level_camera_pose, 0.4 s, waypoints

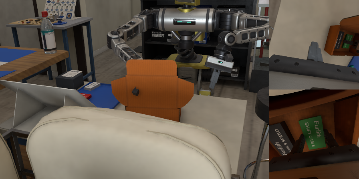R 19 621 1224, 0 100 0, -98 0 18, 56. L 316 489 1188, -30 93 -21, -94 -26 20, 0. Base. Camera 640, -2 38 92, 100 4 0
R505655556500600500402500518056 L579622547470593479406474520000 B500500500

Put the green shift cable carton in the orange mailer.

R505655556500600500402500518070
